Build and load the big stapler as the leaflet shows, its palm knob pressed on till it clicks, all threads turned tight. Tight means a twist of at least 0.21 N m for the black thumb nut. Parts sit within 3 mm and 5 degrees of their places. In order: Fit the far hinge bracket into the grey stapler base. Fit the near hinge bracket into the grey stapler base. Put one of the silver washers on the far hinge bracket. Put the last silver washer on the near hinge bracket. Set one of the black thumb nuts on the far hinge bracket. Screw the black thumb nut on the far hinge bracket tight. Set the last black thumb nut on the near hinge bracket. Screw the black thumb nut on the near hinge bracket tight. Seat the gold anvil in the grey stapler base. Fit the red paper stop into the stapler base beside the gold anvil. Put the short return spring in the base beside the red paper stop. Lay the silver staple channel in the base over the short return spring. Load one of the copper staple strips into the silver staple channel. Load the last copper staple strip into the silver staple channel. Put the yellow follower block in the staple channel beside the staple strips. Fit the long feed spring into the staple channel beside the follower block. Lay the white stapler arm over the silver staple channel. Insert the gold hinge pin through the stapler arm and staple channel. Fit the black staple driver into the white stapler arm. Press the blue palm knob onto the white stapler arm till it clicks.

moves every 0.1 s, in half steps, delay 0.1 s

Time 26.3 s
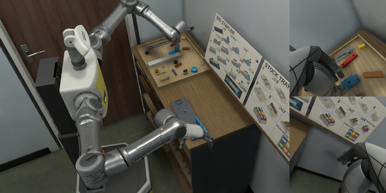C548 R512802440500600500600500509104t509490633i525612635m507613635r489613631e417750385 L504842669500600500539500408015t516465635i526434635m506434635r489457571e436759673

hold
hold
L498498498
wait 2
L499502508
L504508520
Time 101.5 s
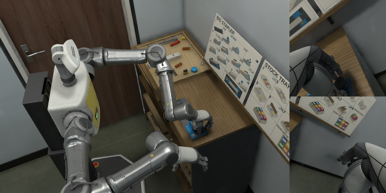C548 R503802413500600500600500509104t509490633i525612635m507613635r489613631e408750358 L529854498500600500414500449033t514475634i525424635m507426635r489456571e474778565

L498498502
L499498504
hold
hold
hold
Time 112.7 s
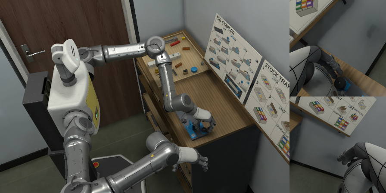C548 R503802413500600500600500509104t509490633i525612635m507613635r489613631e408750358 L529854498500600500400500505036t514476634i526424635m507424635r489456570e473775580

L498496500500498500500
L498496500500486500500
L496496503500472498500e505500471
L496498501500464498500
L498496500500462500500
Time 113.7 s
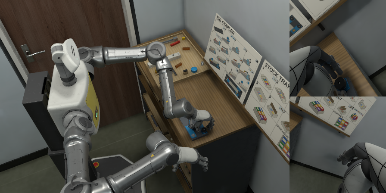C548 R503802413500600500600500509104t509490633i525612635m507613635r489613631e408749358 L529854498500600500409500459036t514476634i526424635m507424635r489456571e474778567

L498496502502464500500
L498496502502462500500
L498498500500462500500
L498500500500462500500
L498498502500464500500
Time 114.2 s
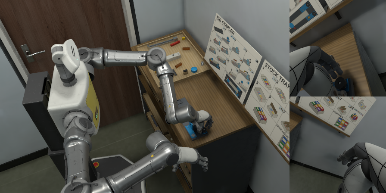C548 R503802413500600500600500509104t509490633i525612635m507613635r489613631e408750358 L529854498500600499429499429036t514476634i526424635m507424635r489456571e474780558

L498498502502464500500
L498498502502466498500
L498498500500478500500
L498496502500490500500
hold
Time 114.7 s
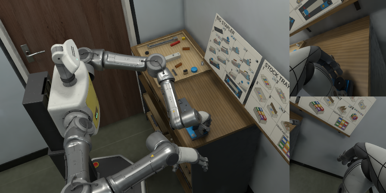C548 R503802413500600500600500509104t509490633i525612635m507613635r489613631e408750358 L530854498500600500448500415036t514476634i526424635m507424635r489456571e473783552

hold
Li500501500m500502500
L498500502500498500500t501497500i500505500m500505500
hold
Lt500497501i500505500m500505500
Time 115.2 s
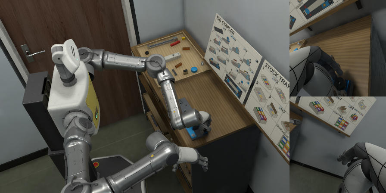C548 R503802413500600500600500509104t509490633i525612635m507613635r489613631e408750358 L530854498500600500449500414029t515473634i526428635m507428635r489456571e473783551

Lt500497501i500505500m500505500
Lt500497500i500505500m500505500
Lt501495500i500505500m500499500
Lt501495500i500505500m500499500
Lt500500499i500505500
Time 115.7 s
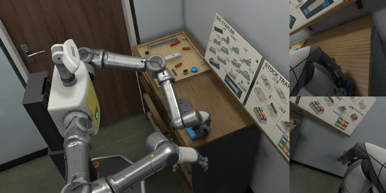C548 R503802413500600500600500509104t509490633i525612635m507613635r489613631e408750358 L530854498500600500449500414022t515470635i526434636m507430636r489456571e473783551

L496498503500502498500t501485496i498507498m499509497r500500499
L496498503500514498500t503473490i497513495m499515494r500500497e502492510
L496498501500528500500t503474491
L496498501500536500500t503471489i498514494m500514494r500500497
L496498503500536500500t503469488i497516493m500515493r500500497
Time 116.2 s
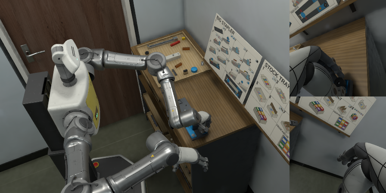C548 R503802413500600500600500509104t509490633i525612635m507613635r489613631e408750358 L530854497501600500433501425017t516467634i526435635m506432635r489456568e473781555

L496498503500536500500t503466485i497518492m500517492r500500497
L496498503500534500500t504462482i496520491m499519491r500500497
L497498505500524500500t504461482r500499497
L497496505t504462482i496520491m499520491r500499497
Lt504462482i497521491m500519491r500499497
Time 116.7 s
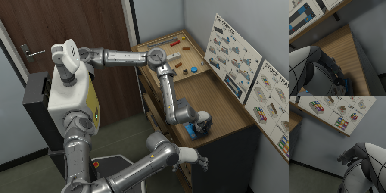C548 R503802413500600500600500509104t509490633i525612635m507613635r489613631e408750358 L530854497501600501421501439016t516466633i525435635m505432635r489455563e474780561

Lt504462482
L495498505498504500500t504462482r500499498
L497498505498516500500t503462482e502492510
L497498505500530500500t503462482r500499499
L495498507500538500500t503462482
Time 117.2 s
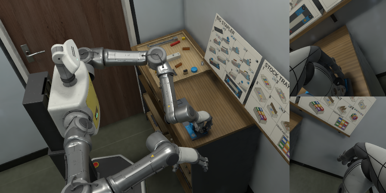C548 R503802413500600500600500509104t509490633i525612635m507613635r489613631e408750358 L530854497501600500415501447015t516466633i526437635m504432635r489454560e474778564

L496498509500538500500t503463482i496518492m501520490
L496498511500538500500t502464482m502521489
L498498511500536500500t502464483
L498498511500524500500t502464483m501522489
Lt502464483
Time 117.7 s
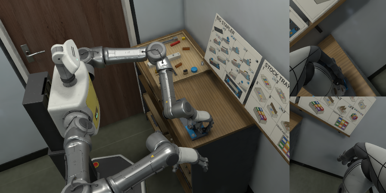C548 R503802413500600500600500509104t509490633i525612635m507613635r489613631e408750358 L529854496501600500404501473015t516465633i525438634m507430636r489454560e474777571

Lt502464483
Lt501464483m501523489
L498498513500504502500t501464483
L498496513500514502500t501464483
L498496513500528500500t501464483e498490525
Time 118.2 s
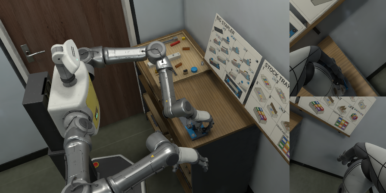C548 R503802412500600500600500509104t509490633i525612635m507613635r489613631e408750358 L529854496500600500402500480013t516464633i524440634m510430635r489454560e474777572

L499496514500534500500t504463482i498515493m496522490
L498496513500536500500t504463482
L498496511500538500500t504464482i498513494
L500496510500534500500t504466483i499505498m499524488
L502496510500522500500t503468483i500502499m500526487
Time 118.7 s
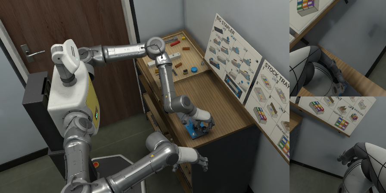C548 R503802413500600500600500509104t509490633i525612635m507613635r489613631e408750358 L529854497501600500400501508005t517460632i523448630m503429636r489454560e473775580

Lt503469484
Lt501474487i499505498m506526487
Lt500475487i498509496m507529485
Lt499475488i498510496m507530485
Lt499475488
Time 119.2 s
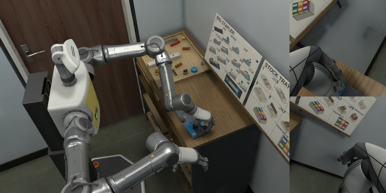C548 R503802413500600500600500509104t509490633i525612635m507613635r489613631e408750358 L530854497501600500401501512001t518455631i524447631m506430636r489454560e473775581

Lt499473487i498511496m499529486
Lt503469484i497513495m497524489
Lt504469483
Lt503471484i496516493m495521490
Lt503473484i495519491
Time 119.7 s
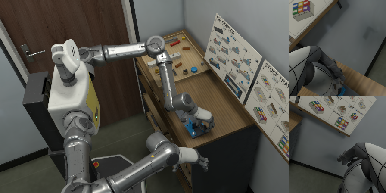C548 R503802413500600500600500509104t509490633i525612635m507613635r489613631e408749358 L530854497501600500401501512000t519449630i521441635m508440634r489454560e473775581

Lt503473484i497521490m495519490
Lt503473485m498519490
Lt503474485m498518490
Lt503475485i493520491m497518490
Lt503474485i492521491
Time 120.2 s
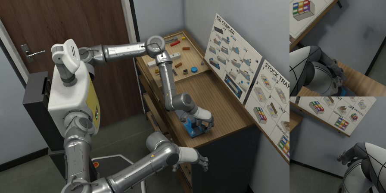C548 R503802413500600500600500509104t509490633i525612635m507613635r489613631e408749358 L530854497501600500401501512000t520446629i527442635m508443634r489454560e473775581

Lt503475485i493522490m497518490
Lt506475484m498518490
Lt504481489i494519492m499514493r499499498
Lt503488493i496515494m498510495
Lt501496497i498512497m500507497r500499498
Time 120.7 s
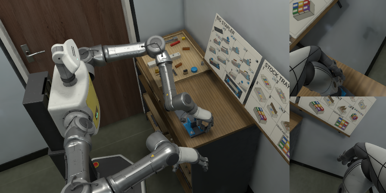C548 R503802413500600500600500509104t509490633i525612635m507613635r489613631e408749358 L530854497501600500401501512000t519447630i527442636m505446634r488453558e473775581

Lt499504500i500507498m502503499r500499498
Lt498509502i499502500m501499501r500499499
Lt499507501r500501503
Lt499505501i502493502m500499500
L498498500t498510501i502489503m500492500r500502505
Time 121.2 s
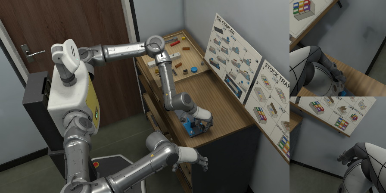C548 R503802413500600500600500509104t509490633i525612635m507613635r489613631e408749358 L529854498501600500401501512000t517457632i527444636m507444635r489454560e473775581

L498494498t497516501i501483501m500484500r500501506
L497490496t497517501i500483500m500482500r501503508
L496486499t498514501i499488498r500502507
L496484501t499505500i498494498r500501505
L498484502t500501501e504486499
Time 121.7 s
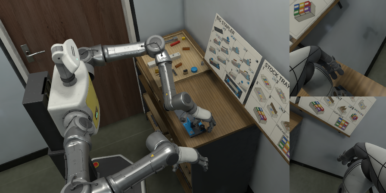C548 R503802413500600500600500509104t509490633i525612635m507613635r489613631e408749358 L529851497500600500401500512036t514477633i526423636m507424635r489457571e473773581

L499486504
L499486506500494500500t500499501
L496490509500480500500t500498500i500501499
L492494510500470500500
L492498510500464500500t500499500
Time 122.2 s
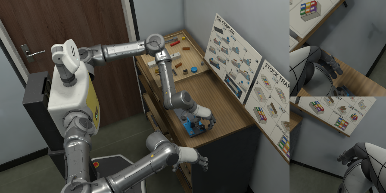C548 R503802413500600500600500509104t509490633i525612635m507613635r489613631e408750358 L529849498500600500400500497034t514475634i526424635m507424635r489457571e473772579

L494498509500464500500
L494498511500464500500e505502473
L492498512500464500500e505500473
L492498512500464500500
L492498512500464500500
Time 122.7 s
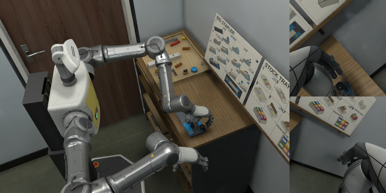C548 R503802413500600500600500509104t509490633i525612635m507613635r489613631e408750358 L527849501500600499406500465034t514475634i526424635m507424635r489457571e474773574

L494498511502462500500
L494500509502464500500
L495502505500464500500
L496506503500464500500e501514461
L498508500500464500500
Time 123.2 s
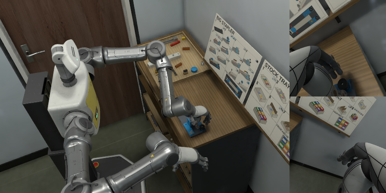C548 R503802413500600500600500509104t509490633i525612635m507613635r489613631e408750358 L527850502500600499421500439034t514475634i526424635m507424635r489457571e474776568

L498510500502464500500
L498512500502464500500
L498510502500464500500
L498510502500464500500
L498508502500470500500e496512464
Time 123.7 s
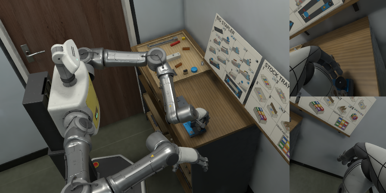C548 R503802413500600500600500509104t509490633i525612635m507613635r489613631e408750358 L527853502500600500444500417034t514475634i526424635m507424635r489457571e474781559

hold
hold
hold
hold
L501498504t500497500i500501500m500503500
L503500506t501496500i500503500m500504500
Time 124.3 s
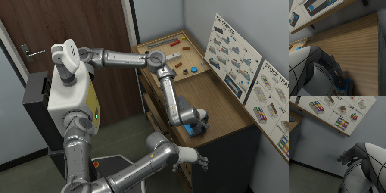C548 R503802413500600500600500509104t509490633i525612635m507613635r489613631e408750358 L527854502500600500450500413033t515474634i526424635m507425635r489457571e474781556

Lt501496500m500504500
L499498504t501496500i500503500m500504500
Lt501497500i500503500m500504500
Lt500499500i500503500m500504500
Lt500501500i500503500m500502500
Li500503501m500499500
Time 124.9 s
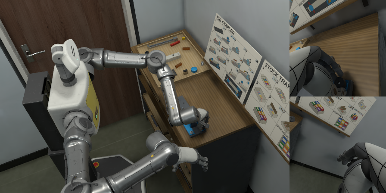C548 R503802413500600500600500509104t509490633i525612635m507613635r489613631e408750358 L528854503500600500450500414024t515471634i526430635m507431636r489457571e474781557

Li500503501m500499500
L496498501500502500500i500504500
L496498501500514500500i500507500
L496500501500526500500t501492498i499505498m500504498
L496500501500534498500t502480494i498510496m499510496r500500497
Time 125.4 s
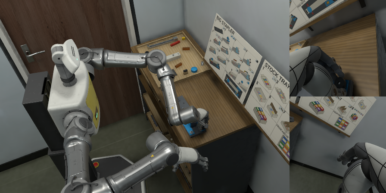C548 R503802413500600500600500509104t509490633i525612635m507613635r489613631e408750358 L528854503500600500440500420020t515469634i526434636m507431635r489457571e474780559

L496498501500536500500t502479494i498510496m499510496
L496498503500536500500t502478493i498512496m499511496r500500497
L496496503498534500500t502475491i497514495m500512495r500500497
L496498503498522500500t502471489i497515494m500515494r500500497
Lt503468487i497518493m500517493r500500497
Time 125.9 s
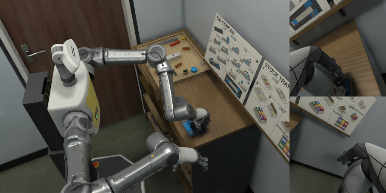C548 R503802413500600500600500509104t509490633i525612635m507613635r489613631e408750358 L528854502500600500422500438017t516467633i526435635m506432635r489457566e474778566

L496498503500502500500t503464484i496520492m500518492r500499497
Lt504462482i496520491m500519491r500499497
L497498505500504500500t503463482r500499497
L497496505500514500500t503463482r500499498e501490506
L497496505500526500500t503463483
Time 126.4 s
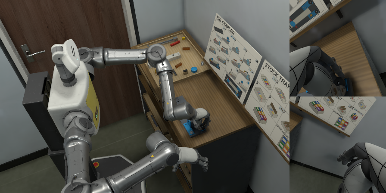C548 R503802413500600500600500509104t509490633i525612635m507613635r489613631e408750358 L528854502500600500418500443016t516466633i527435635m506432635r489455561e474778567

L497496507500532500500t503463483r500498499
L497496507500534500500t503464483
L496496509500534500500t503463483
L496496511500532500500t502464482i496516493m500521490
L496496511500522500500t502464483i496515494
